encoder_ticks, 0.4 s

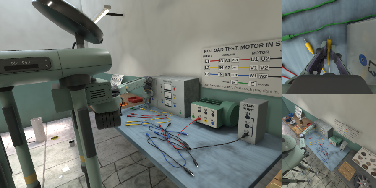R joints -71 94 85 63 -86 -95 -74, 728 435 20, 2 10 -99, 99 -13 0, 11. Torso joints 595. Base. Camera 39 -646 437, 49 84 -23, 85 -51 -8
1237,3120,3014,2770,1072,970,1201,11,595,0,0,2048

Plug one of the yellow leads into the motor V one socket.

1175,3140,2997,2961,1038,956,1171,0,593,0,0,2048
